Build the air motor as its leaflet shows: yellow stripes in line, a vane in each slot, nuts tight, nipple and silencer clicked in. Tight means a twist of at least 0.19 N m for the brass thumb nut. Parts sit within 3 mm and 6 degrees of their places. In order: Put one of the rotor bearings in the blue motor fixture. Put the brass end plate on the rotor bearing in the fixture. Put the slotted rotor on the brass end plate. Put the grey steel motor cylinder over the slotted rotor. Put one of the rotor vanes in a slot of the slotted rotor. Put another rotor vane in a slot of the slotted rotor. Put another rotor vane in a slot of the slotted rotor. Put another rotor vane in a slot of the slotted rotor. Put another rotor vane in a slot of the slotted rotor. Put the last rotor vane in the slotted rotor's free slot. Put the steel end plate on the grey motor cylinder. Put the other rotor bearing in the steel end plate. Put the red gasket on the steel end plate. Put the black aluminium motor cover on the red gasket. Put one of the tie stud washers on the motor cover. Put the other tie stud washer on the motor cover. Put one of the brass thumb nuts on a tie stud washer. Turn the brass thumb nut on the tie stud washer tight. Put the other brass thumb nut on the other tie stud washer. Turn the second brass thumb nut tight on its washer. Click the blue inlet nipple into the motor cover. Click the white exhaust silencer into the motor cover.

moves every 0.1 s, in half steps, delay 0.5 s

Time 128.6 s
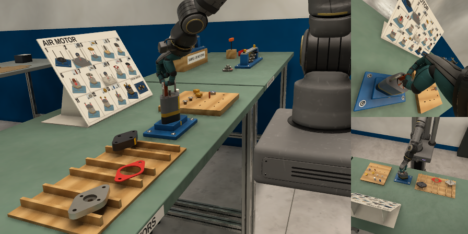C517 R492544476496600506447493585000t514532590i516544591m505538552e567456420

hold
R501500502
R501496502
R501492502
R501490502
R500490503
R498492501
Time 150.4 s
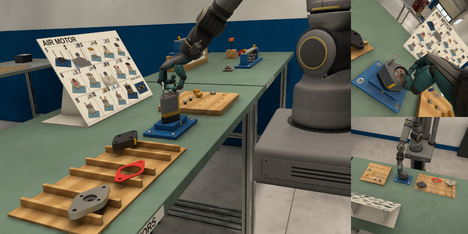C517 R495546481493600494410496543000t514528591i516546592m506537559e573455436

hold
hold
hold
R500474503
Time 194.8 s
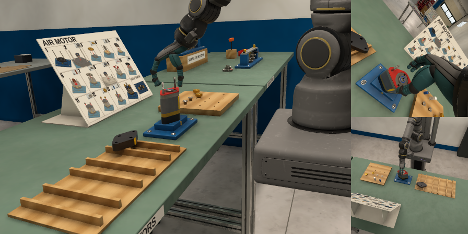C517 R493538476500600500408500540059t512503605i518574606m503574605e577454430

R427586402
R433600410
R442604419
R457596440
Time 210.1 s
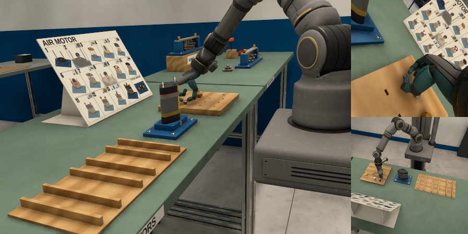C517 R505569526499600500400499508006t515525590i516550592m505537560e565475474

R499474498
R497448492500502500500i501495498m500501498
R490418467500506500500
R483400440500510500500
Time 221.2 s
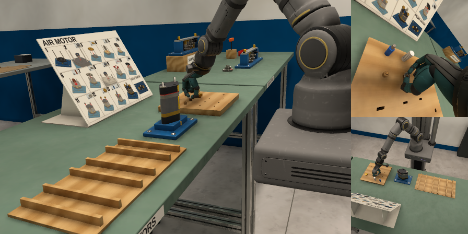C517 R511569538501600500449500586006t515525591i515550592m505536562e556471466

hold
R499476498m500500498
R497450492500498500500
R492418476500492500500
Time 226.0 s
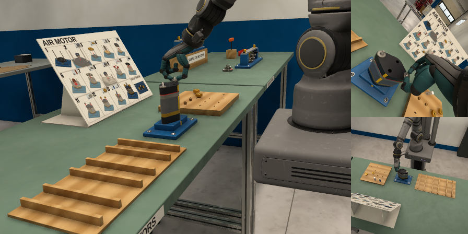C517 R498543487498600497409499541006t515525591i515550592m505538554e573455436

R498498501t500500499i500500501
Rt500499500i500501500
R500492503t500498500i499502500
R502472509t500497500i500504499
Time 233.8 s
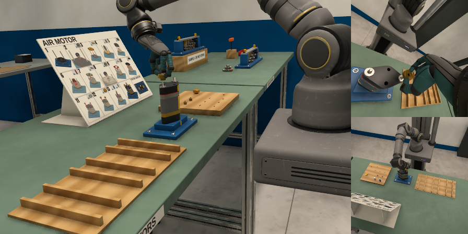C517 R490537468500600500560500420011t515522591i514554592m506537553e545477465

R498502501497500500500
R498504501
R500504500
R500504500
R500506500
R501508502
R501508502
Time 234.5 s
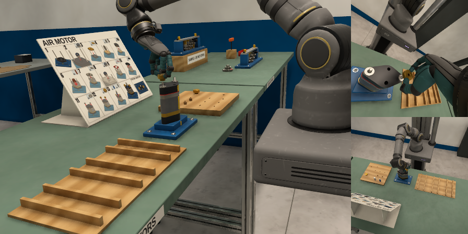C517 R490537468500600499560499420011t515522591i514554592m506537553e545477465

R501506502
hold
hold
hold
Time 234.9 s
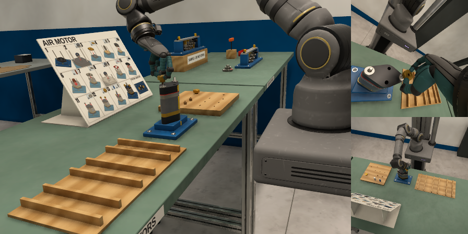C517 R490538468501600499560499420011t515522591i514554592m506537553e545478465

R500502500t500507497i502491495
R500504500t500508497i502490495
R500504500
R500504500500502500500
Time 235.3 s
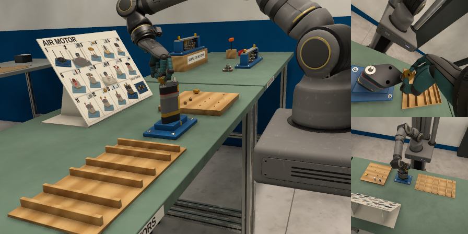C517 R490539468501600499560499420011t515522591i514554592m506537553e545478465

R500502500500510500500
R498502501500522500500
R498502501500542500500
R498500501500564500500
R498500504500592500500
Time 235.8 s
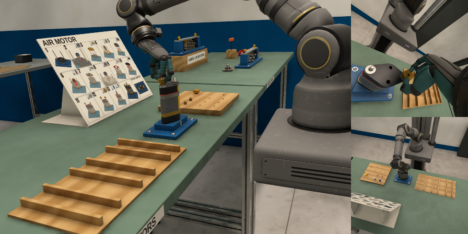C517 R490540468501600499559499420011t514522591i515554592m506537553e545478465

R498500504500616500500
R498500504500632500500
R499500506498638501500
R499500506498642501500
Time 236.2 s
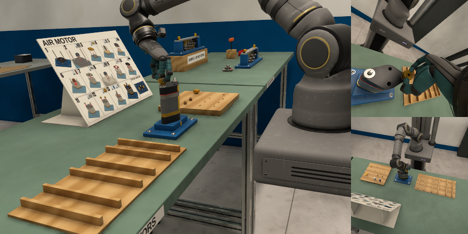C517 R490540468500600499543499410011t514522591i515554592m506537553e547476466

R499500506497642500500
R500500507499642498500
R502500506500642500500
R502500506500642500500
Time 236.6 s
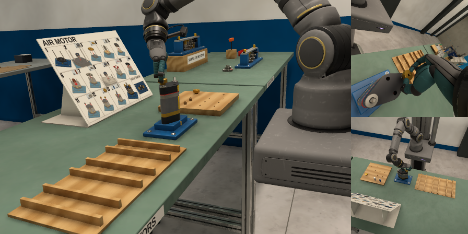C517 R489540469499600499468499405011t514522591i515554592m506537553e558467462

R504500505500638500500
R504502505500624500500
R505500504501608502500
R504500505501596502500e510498437
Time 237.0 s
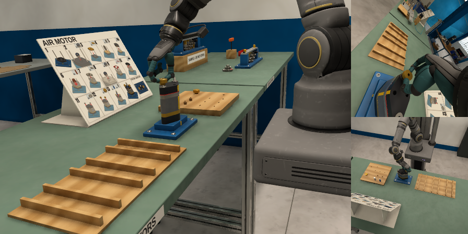C517 R490540469499600499410499457011t514522591i515554592m506537553e568458447

R502498503501590502500
R501498502501586502500e473510410
R501498502501586502500
R501500502500594500500
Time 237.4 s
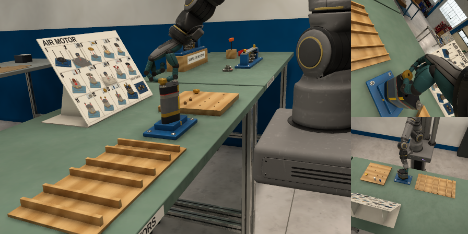C517 R490540469500600500403500524011t514523591i515555592m506537553e574454432

R503500500500612500500
R503502500502628499500e394600355
R503504500502636499500
R502504499502640499500
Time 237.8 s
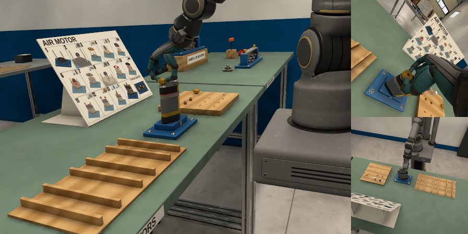C517 R491540469499600500422499562011t514523591i515554592m506537553e572456419

R502504499500642500500
R502504499500642500500
R500504497500642500500t502508496
R499502498499642498500
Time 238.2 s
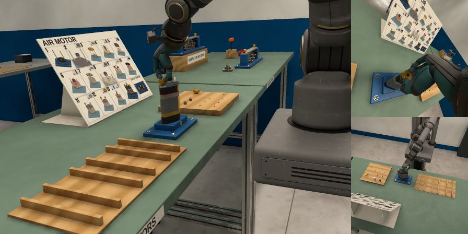C517 R491540469500600501486499599011t514522591i515554592m506537553e557469396

R499502498499642498500
R497502500499628498500e426538595
R497502500499604498500e452516586
R498500501498572501500
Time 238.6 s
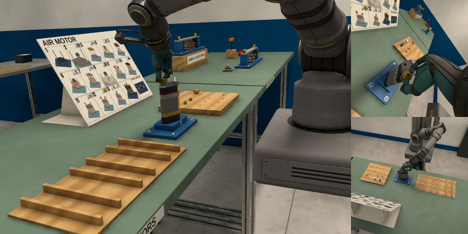C517 R491540469500600501561499580011t514522591i515554591m506537553e538485393

R500500503498542501500
hold
hold
hold
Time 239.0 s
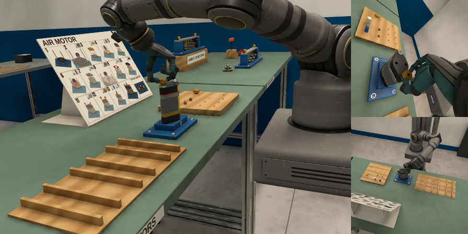C517 R491540468501600501597498524011t515522591i515554591m506537553e525493406

hold
R501500504498496501500t501506498i501493498
R499500506500488503500t500502499i500498499
R500500507500468503500t500499500i500501500
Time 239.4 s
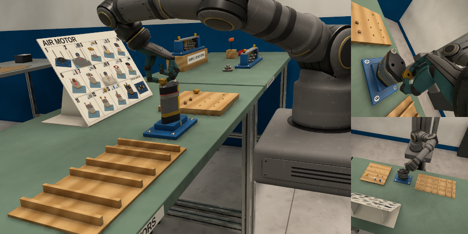C517 R491540468501600500599499511011t515522591i515554591m506537553e523493411

R502500506500442503500t500498500i500501500
R501498504500410503500t500497500i500502500
R502496503498382501500t500497500i500502500e570450423
R501494502500366500500t499496500i499504500
R501494502500358500500
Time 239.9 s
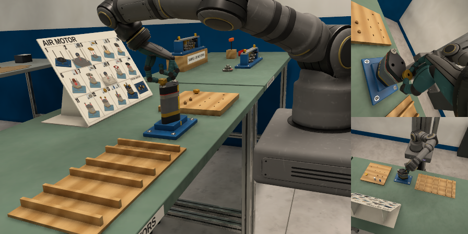C517 R491541468501600500599499514011t514522591i515555591m506537553e524493410

R500496503502354499500t499500500i500503500m500499504
R500496503503354500500t500501500m500500505
R500498503503354500500i500501500m500500505
R498498501501354502500m500500505
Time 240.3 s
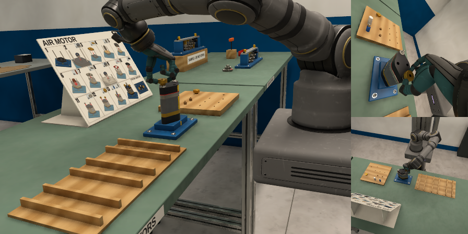C517 R491541469500600499575501566017t514518591i514558592m506537553e532487399

R498500501500354500500m500500504
R498500501500358500500m500500504
R498504501500374500500
R500508500500390500500
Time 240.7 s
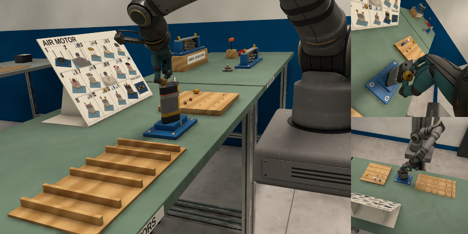C517 R491540469500600500505500600018t514518591i514560592m506537557e550473395

R501512502500404500500
R501512502502410499500
R500508503502412499500
R498504504501410502500
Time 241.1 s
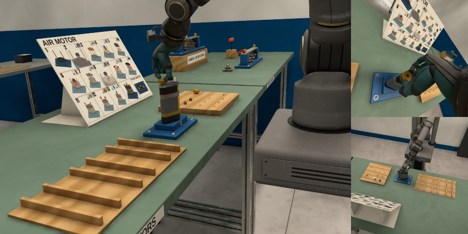C517 R490539469500600500439500580018t514518591i514561592m506537562e569457414

R495500504500400503500
R494498502500384503500
R496498501500368503500
R497498502500360503500e459532613
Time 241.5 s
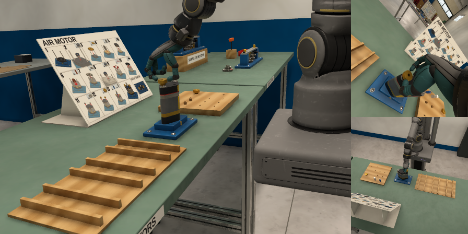C517 R491540469501600500405501531018t514518591i514561592m506537563e575455429

R498498501500356503500
R501498502498356501500
R501500502500358500500
R501502502500358500500
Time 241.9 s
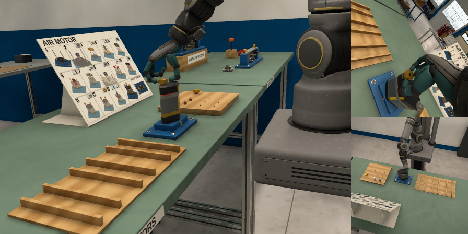C517 R490541469501600500404501471018t514518591i514561592m506537563e570456441

R501502502500358500500
R503500500502358499500
R503500500502372499500
R503500500500396497500
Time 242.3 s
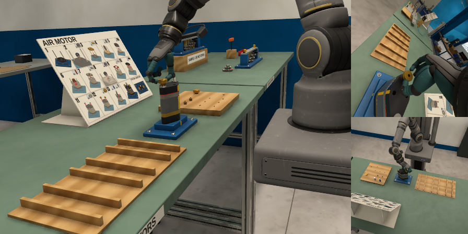C517 R490540469500600500446500416018t514518591i514561592m506537563e562464458

R500498500500428497500
R500498500502460499500
hold
R500500500500494500500
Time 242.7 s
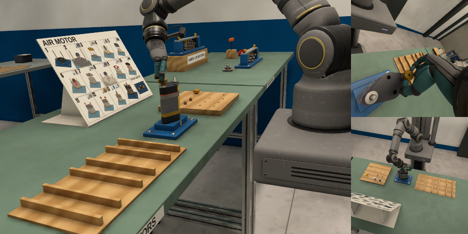C517 R490541469499600500531500405018t514518591i514561592m506537563e550474466

hold
hold
Rt500503500i500497500
R500498500500502500500t500505500i500495500
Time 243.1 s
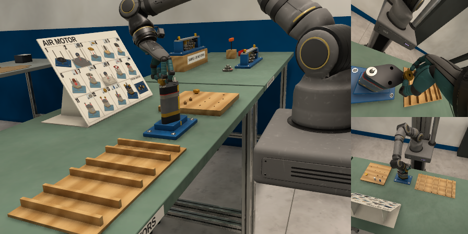C517 R490540469500600500559500419018t514518591i514561592m506537563e545478466

R500498500500506500500
R501498502500514500500i501495500
R501500502500534500500t500499500i501495500
R501500502500558500500t500500499i500497499m500500499
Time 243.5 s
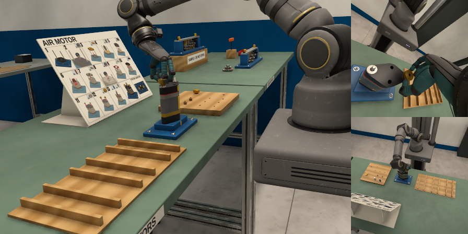C517 R490541468500600500559500419016t514519591i514559592m506537563e545478466

R500500503500590500500t501504498i501495497m500500497
R498500504500614500500t501509497i501493496
R498498504500632500500t501508497m500500497
R498498504500640500500t501509497i501490496m500500497
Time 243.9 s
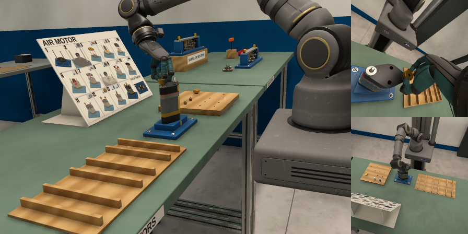C517 R490540468500600500553500415012t514521591i515555592m506537563e546477466

R501498504500644500500
R501498504500644500500m500500497
R501498504498644501500
R501500504498644501500
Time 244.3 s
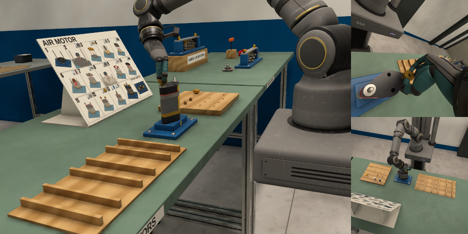C517 R490541468500600500501500400011t514522590i515555591m506537560e555471465

R501500504500644500500m500500498
R504500505500640500500
R504500505500624500500
R504500505501604502500m500501498
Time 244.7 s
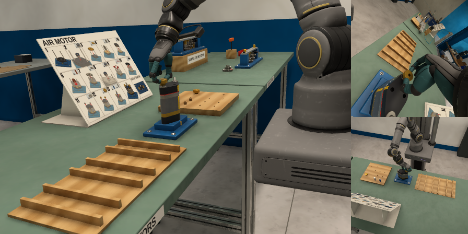C517 R490540469500600500429500430011t514522591i514554592m506537556e566460452

R502500503501590502500
R501500502501582502500
R501498502501578502500e493502450
R501498502500578500500
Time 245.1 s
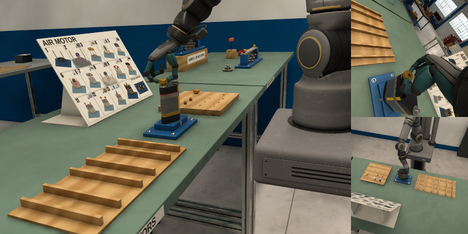C517 R490541469501600500400501500011t515522591i514555592m506537554e573455435

R501498502500580500500
R501496502500594500500e442526399
R501498502502614499500
R501500502502630499500
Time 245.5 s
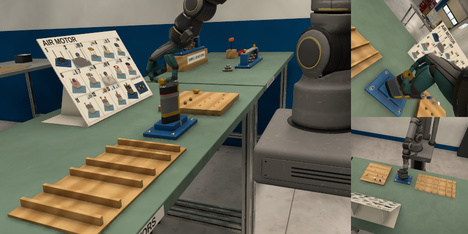C517 R490541469500600500414500552011t515523591i514555592m506538553e574455427

R501504502502640499500
R501504502500642500500
R500504500500644500500
R500504500500642500500e383590500
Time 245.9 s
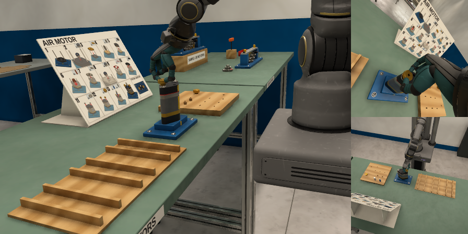C517 R491540469500600500454500589011t515523591i514554592m506538553e567458412

R500504500500642500500
R500504500500642500500
R500504500499642498500
R498504501497622500500
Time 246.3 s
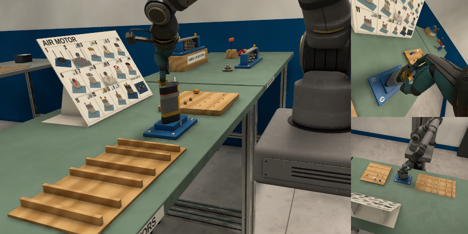C517 R491540469500600500531500595011t514522591i514554592m506538553e548472397

R498502501497596500500
R500502503498562501500
hold
hold
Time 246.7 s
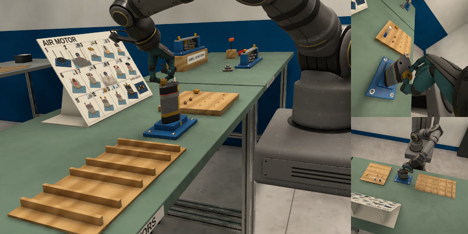C517 R491540469500600501585500553011t514522591i515554592m506538553e531485403

hold
hold
R500500503500496500500t501507497i502492497
R500500503500490500500t500503499i500496499
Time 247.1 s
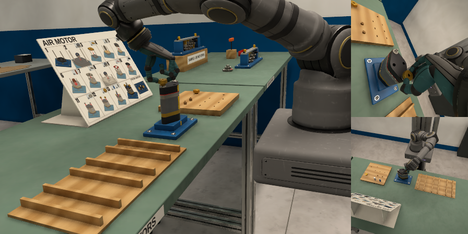C517 R491540468500600500599500513011t514522591i515554591m506538553e524490412

R500500503498468501500t500499500i500501500e516484481
R502500503498442501500
R502498503498410501500t500497500i500502500
R501496502501384502500i500502500
R501494502500366500500t499496500i499504500e589434428
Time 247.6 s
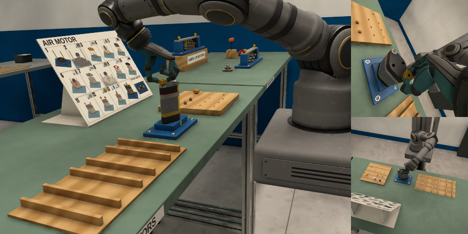C517 R491541468501600500599499512011t514522590i515555591m506538553e524491412

R501494502500358500500t499496500
R501496502500354500500t499498500
R500496503500354500500t500501500m500499504
R500498503503352500500i500501500m500498506e626404531
